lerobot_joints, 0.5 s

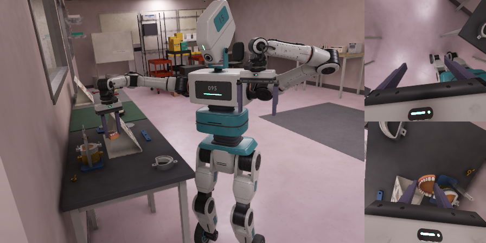R joints 113 68 -106 90 -82 96 -44, 459 -434 1027, 0 0 -100, 91 -42 0, 55. L joints 152 61 -116 118 129 -104 55, 312 277 1173, 0 0 -100, 0 -100 0, 128. Torso joints 382. Base. Camera 1350 579 1498, -80 -51 -32, -52 85 -7
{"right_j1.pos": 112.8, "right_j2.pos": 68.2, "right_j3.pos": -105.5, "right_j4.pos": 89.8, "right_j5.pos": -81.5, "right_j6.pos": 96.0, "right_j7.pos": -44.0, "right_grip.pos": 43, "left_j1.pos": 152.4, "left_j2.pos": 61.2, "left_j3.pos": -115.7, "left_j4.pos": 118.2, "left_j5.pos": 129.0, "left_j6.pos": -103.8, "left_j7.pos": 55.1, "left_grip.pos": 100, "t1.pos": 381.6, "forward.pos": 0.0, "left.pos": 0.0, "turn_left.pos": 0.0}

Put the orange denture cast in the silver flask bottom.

{"right_j1.pos": 108.8, "right_j2.pos": 59.2, "right_j3.pos": -104.5, "right_j4.pos": 57.4, "right_j5.pos": -83.3, "right_j6.pos": 96.5, "right_j7.pos": -59.9, "right_grip.pos": 39, "left_j1.pos": 152.4, "left_j2.pos": 61.2, "left_j3.pos": -115.7, "left_j4.pos": 118.2, "left_j5.pos": 129.0, "left_j6.pos": -103.8, "left_j7.pos": 55.1, "left_grip.pos": 100, "t1.pos": 381.6, "forward.pos": 0.0, "left.pos": 0.0, "turn_left.pos": 0.0}
